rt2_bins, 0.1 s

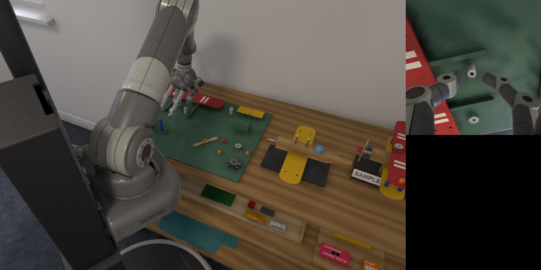R 479 462 823, -6 -2 -100, -96 -27 7, 28, tips 0 -27 176, 30 125 157, 0 25 178, -30 125 157. Base. Camera -50 -518 1636, 40 63 -67, 84 -55 -2

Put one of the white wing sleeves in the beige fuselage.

0 128 128 123 128 128 128 208 128 128 128 128 128 128 128 128 128 128 128 128 128 128 128
